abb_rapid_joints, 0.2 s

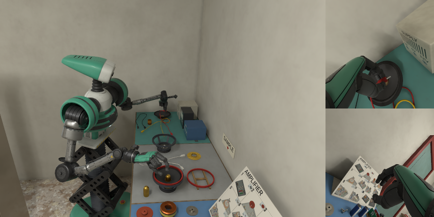R joints -3 24 10 130 4 -37 12, 534 -321 236, 76 -17 -63, 65 7 76, 29, tips 15 25 124, 23 68 125, 6 69 126, -10 40 66, -21 39 59. L joints -11 47 37 95 7 -99 81, 283 702 94, 1 9 -100, 33 -94 -8, 7, tips 15 -35 123, 24 -58 126, 7 -58 125, -10 -43 56, -22 -42 51. Torso joints 278. Base. Camera 731 -1119 886, -23 89 -38, 97 26 2
T_ROB_R: MoveAbsJ [-3.0,24.2,9.8,130.0,4.5,-37.4,12.1], vmax, fine, tool0;
T_ROB_R: g_MoveTo 28.8;
T_ROB_R: Set_thumb [14.6,25.0,124.4];
T_ROB_R: Set_index [23.3,68.4,125.4];
T_ROB_R: Set_middle [6.0,69.2,125.6];
T_ROB_R: Set_ring [-9.7,40.2,65.8];
T_ROB_R: Set_little [-21.4,39.0,59.4];
T_ROB_L: MoveAbsJ [-10.8,47.2,36.7,95.2,6.8,-98.6,80.8], vmax, fine, tool0;
T_ROB_L: g_MoveTo 7.4;
T_ROB_L: Set_thumb [15.2,-35.3,123.4];
T_ROB_L: Set_index [23.8,-57.5,125.7];
T_ROB_L: Set_middle [6.7,-58.0,125.2];
T_ROB_L: Set_ring [-10.1,-42.6,55.9];
T_ROB_L: Set_little [-21.9,-41.7,50.5];
Set_torso [278.1];
Set_base [0.0,0.0,0.0];

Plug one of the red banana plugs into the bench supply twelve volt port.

T_ROB_R: g_MoveTo 29.2;
T_ROB_R: Set_thumb [14.7,24.7,124.5];
T_ROB_R: Set_index [23.3,68.6,125.5];
T_ROB_R: Set_middle [6.0,69.3,125.7];
T_ROB_R: Set_little [-21.3,39.0,59.5];
T_ROB_L: MoveAbsJ [-9.6,47.8,35.5,93.8,6.7,-98.2,81.1], vmax, fine, tool0;
T_ROB_L: g_MoveTo 0.0;
T_ROB_L: Set_thumb [17.9,-57.8,114.1];
T_ROB_L: Set_index [21.0,-44.1,120.5];
T_ROB_L: Set_middle [5.2,-46.5,119.9];
T_ROB_L: Set_ring [-10.6,-42.1,56.5];
T_ROB_L: Set_little [-21.4,-41.3,51.4];
Set_base [-0.2,0.1,0.0];
